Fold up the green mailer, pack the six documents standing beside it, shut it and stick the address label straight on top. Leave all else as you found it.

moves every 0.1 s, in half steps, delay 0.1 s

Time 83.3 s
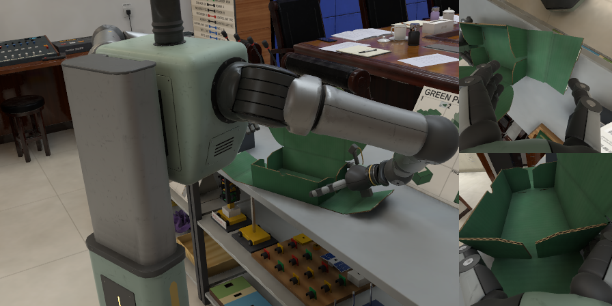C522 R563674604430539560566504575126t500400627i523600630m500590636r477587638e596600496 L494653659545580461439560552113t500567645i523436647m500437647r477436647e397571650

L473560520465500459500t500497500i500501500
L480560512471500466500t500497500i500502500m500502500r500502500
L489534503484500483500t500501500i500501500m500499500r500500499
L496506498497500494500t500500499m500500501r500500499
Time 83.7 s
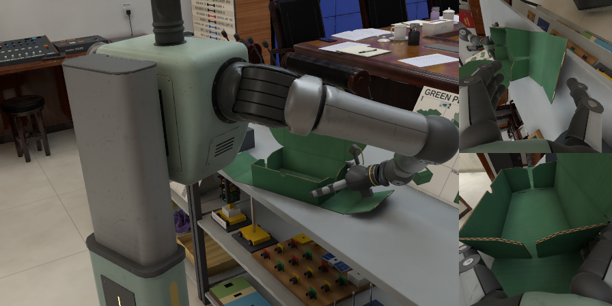C522 R563674604430539559566504575126t500400627i523600630m500590636r477587638e596600495 L488664663563554445459584535107t500564645i523438647m500439647r477438647e398582650

Lm500499500r500499500
Lt500499500
L501498498t500499500
Rm500499501r500498502
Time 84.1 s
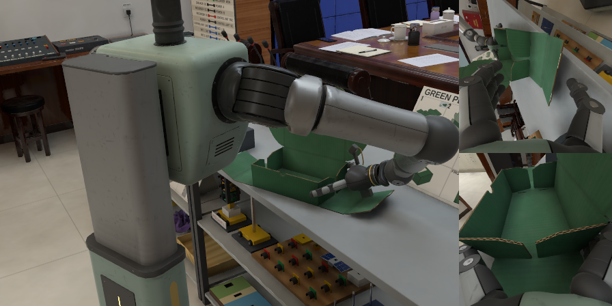C522 R563674604430539560566504575126t500400627i523600630m500590636r477587638e596600496 L488664663564553445460585535108t500564645i523438647m500438647r477437647e397582650

L503498499
L504498497
hold
Ri500498501m500497501r500497501
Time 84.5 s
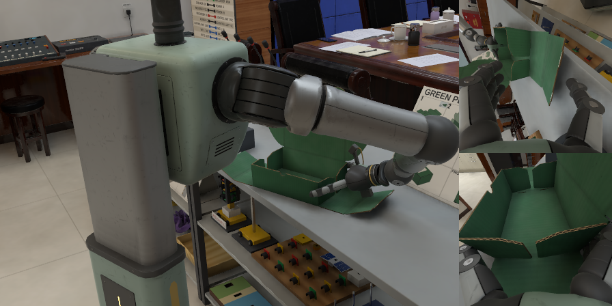C522 R563674604430539560566504575126t500400627i523599631m500590636r477586639e596600495 L489664663564553445460585535108t500564645i523438647m500438647r477438647e398582650

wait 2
L509504482498498499500
L521512461496498498500e499508497
L530512453497498496500
L537502456497500496500
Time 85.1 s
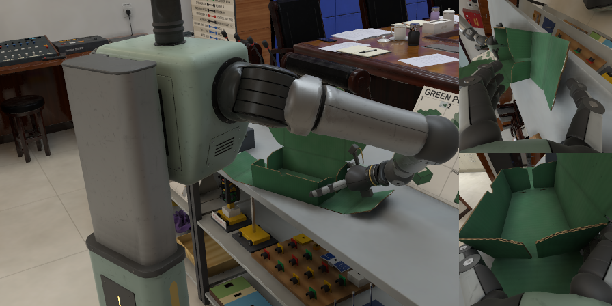C522 R563674604430539560566504575126t500400627i523598631m500589636r477586638e596601495 L492666658565552444460585533108t500564645i523438647m500438647r477438647e397584649

L537494461497500496500
L537486465497500494500
L529480470493500492500
L528472474491500491500
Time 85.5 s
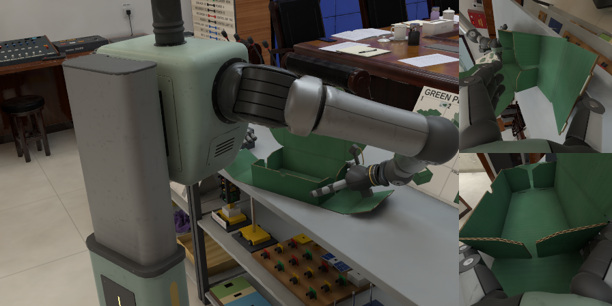C522 R563674604430539560566504575126t500400627i523598631m500589636r477586638e596600495 L500665651567548443463588531108t500564645i523438647m500438647r477438647e398586649

Ri500501500r500497502 L525472475491500491500
L526470473492500489500
L528470474491500488500
Ri500497502r500498501 L528472474489500487500
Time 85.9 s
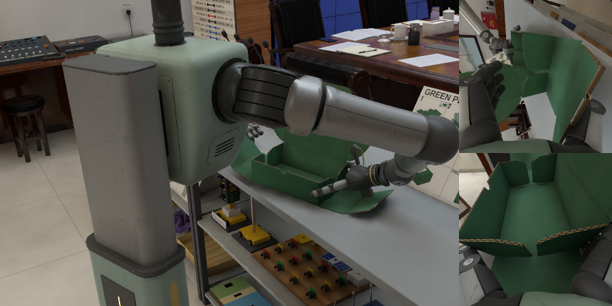C522 R563674604430539560566504575126t500400627i523601629m500589636r477586639e596600495 L506659645570540440470592526110t500565645i523438647m500438647r477438647e398588649

L529478472490500485500t500497501
L529484470490500485500
L533486468488500484500
L534488466488500484500t500491502
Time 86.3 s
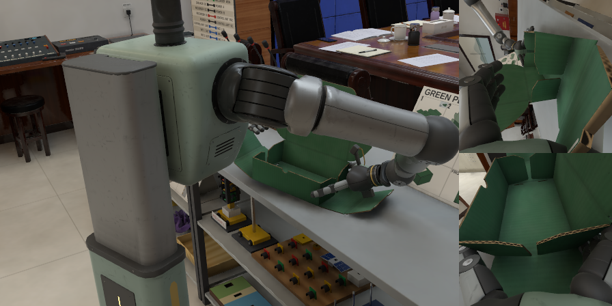C522 R564674603430539560566504575126t500399626i523599631m500589636r477586639e596600495 L513654640573528438479596518115t500571643i523438647m500438647r477438647e399592648

L525494475491500488500t500488503
L512498486t500489503
Lt500492502
Lt500493501
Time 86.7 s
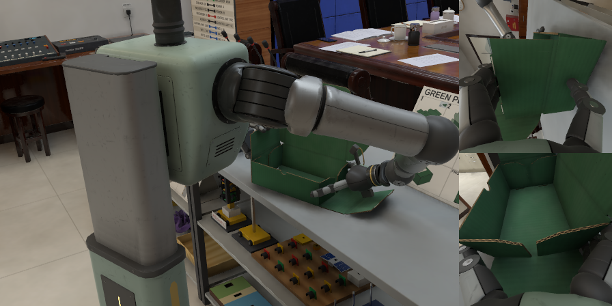C522 R564674604430539559566504575126t500399626i523599631m500589636r477586639e596600495 L516654637574522437483598514108t500564645i523438647m500438647r477438647e400595648

Lt500493501
Rt500504504r500499501 Lt500497501i500496500m500497500r500497500
Lt500503502i500492500m500493500r500494500
Lt500506502i500492500m500490500r500491500
Lt500508501i500492500m500492500r500492500
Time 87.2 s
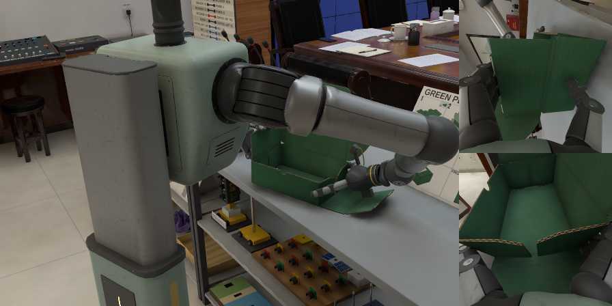C522 R564674604430539559566504575126t500399627i523599631m500589636r477586639e596600495 L516654637575522437483598514116t500567646i523431647m500432647r477433647e400595648

Lt500506500r500495500
Lt500504500i500498500
Lt500500501
Rt500505504i500498501m500498502r500496502 Lt500497501
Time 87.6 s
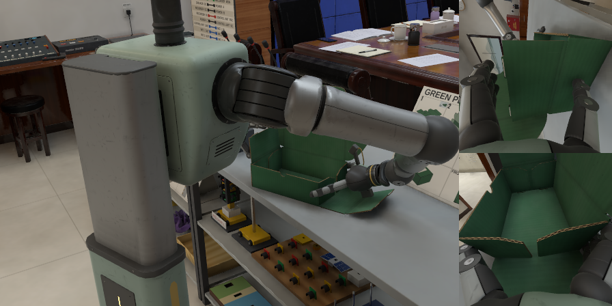C522 R563674604430539559566504575126t500400627i523599631m500589636r477587639e596600495 L516654637575522437484598514126t500576645i523425646m500426647r477426646e400595648

hold
Rt500506504m500496502r500495502 L500500496
Rt500506505m500495503r500494503
hold
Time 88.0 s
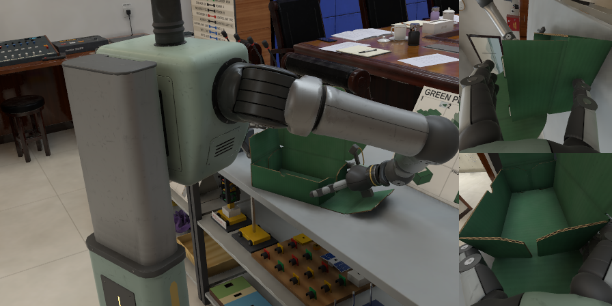C522 R564674604430539559566504575126t500401628i523597632m500588637r477586639e596600495 L516654637575522437483598514126t500576645i523426646m500426647r477426646e400595648

Rt500507505i500499501m500496503 L502498496
Rt500508505m500495503r500494503 L503498495
hold
Rt500507505i500497502m500494503r500493504
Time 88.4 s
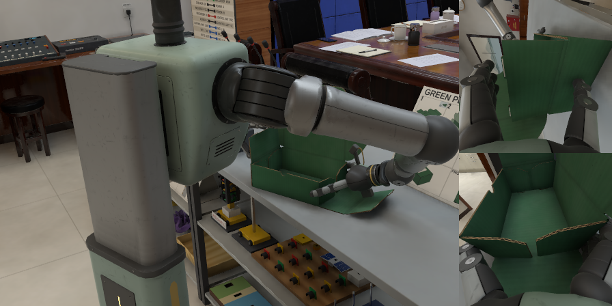C522 R564674604430539559566505575126t500404630i523596632m500587638r477585640e596600495 L516654637575522437483598514126t500576645i523426646m500426647r477426646e400595648

L503500495
hold
hold
L492500502488500484500i500501500m500501500r500501500
Ri500499501m500495503r500492504 L483500511477498472500t500495501i500505500m500505500r500505500
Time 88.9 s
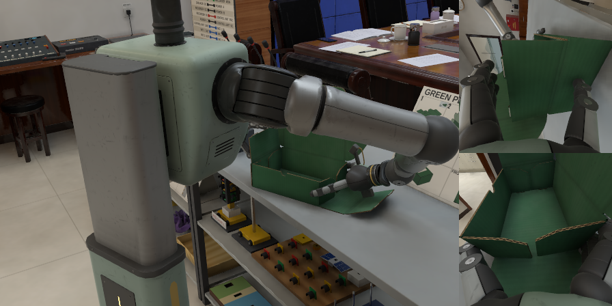C522 R564674604430539560566504575126t500404630i523595633m500586638r477584640e596600495 L515654638576514436489599509126t500576645i523427647m500427647r477427647e400597647

L479506514473498470500t500491501i500508500m500508500r500508500
L483508511477500472500t500488501i500510500m500509500r500510500
L488508505485500481500t500488500i500510500m500510500r500510500
L496506498492500489500t500488501i500510500m500510500r500510500
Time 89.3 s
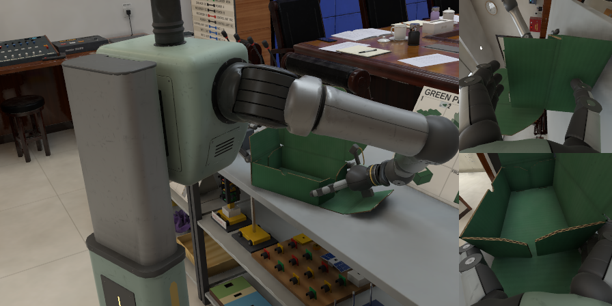C522 R564674604430539560566504575126t500404630i523595633m500586639r477584641e596600495 L512655641577495436504600497113t500569645i523438647m500438647r477438647e401608643

L500504496t500490501i500504500m500509500r500504500
L501504494t500491501i500504500m500504500r500504500
L503504495t500491500i500504500m500503500r500504500
L503504495t500493500i500499500m500499500r500499500
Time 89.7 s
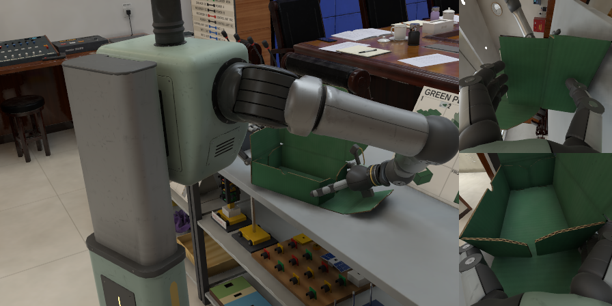C522 R564674604430539560566504575126t500404630i523595633m500586639r477584641e596600495 L512656641577493436506600496098t500561645i523444647m500445647r477444647e402609642

L503504495t500493501i500504500m500505500r500504500
L503504495t500481501i500511500m500512500r500511500
L503506495t500469499i500519500m500518500r500519500
L503504495t500471498
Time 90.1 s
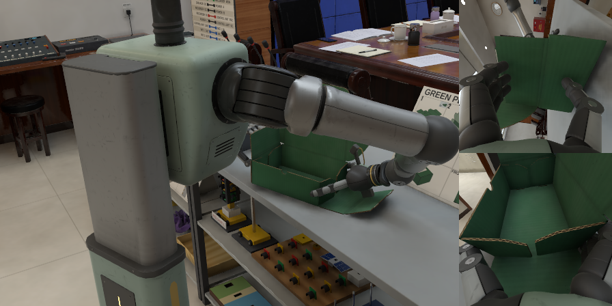C522 R564674604430539559566504575126t500404630i523595633m500586639r477583641e596600495 L512658641577493436506600496073t500546646i523454647m500456647r477454647e402610642

L504504493t500509499i500493500m500491500r500492500
L503504495t500522500r500487500
L501504494t500527498
Rt500505504i500496503m500496502r500493503 L503504495t500519497m500495499
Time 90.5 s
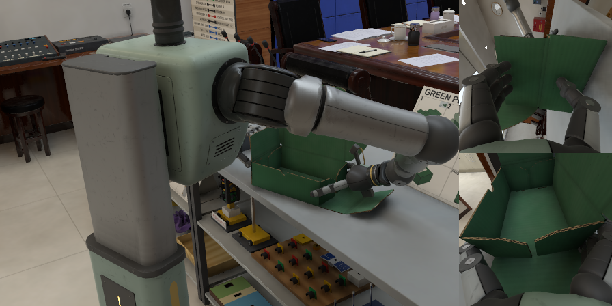C522 R564674604430539560566504575126t500404630i523595634m500586639r477584641e596600495 L512659641577492436506600495086t500553645i523449647m500449647r477449647e403611642

L503504495t500513497
hold
Lt500505500
Lt500502501
